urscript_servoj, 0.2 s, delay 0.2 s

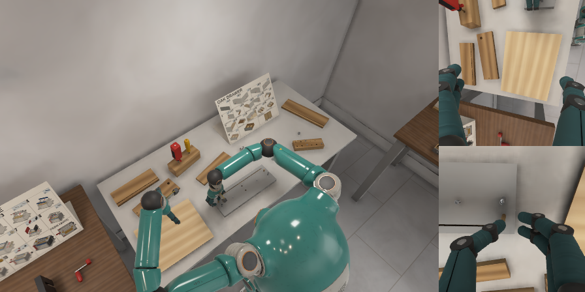R joints 102 22 -76 89 83 -87 -4, 425 82 63, 0 0 -100, -5 100 0, 17, tips 0 -18 146, 12 17 146, -12 16 146. L joints 143 109 -97 117 116 -84 37, 420 331 336, 28 -23 -93, -96 -2 -28, 126, tips 0 80 143, 12 -79 144, -12 -79 144. Torso joints 431. Base. Camera -112 448 1403, 48 -36 -80, -61 -79 -2
servoj([1.7753, 0.3871, -1.3220, 1.5620, 1.4469, -1.5242, -0.0731]) # right
rq_move(220) # right
set_thumb([0.000, -0.018, 0.146]) # right
set_index([0.012, 0.017, 0.146]) # right
set_middle([-0.012, 0.016, 0.146]) # right
servoj([2.4916, 1.9095, -1.6924, 2.0384, 2.0296, -1.4619, 0.6423]) # left
rq_move(0) # left
set_thumb([0.000, 0.080, 0.143]) # left
set_index([0.012, -0.079, 0.144]) # left
set_middle([-0.012, -0.079, 0.144]) # left
set_torso([0.431])
set_base([0.000, 0.000, 0.0000])

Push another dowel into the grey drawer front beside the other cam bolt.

servoj([1.7761, 0.3786, -1.3254, 1.5561, 1.4440, -1.5256, -0.0696]) # right
rq_move(221) # right
set_index([0.012, 0.017, 0.147]) # right
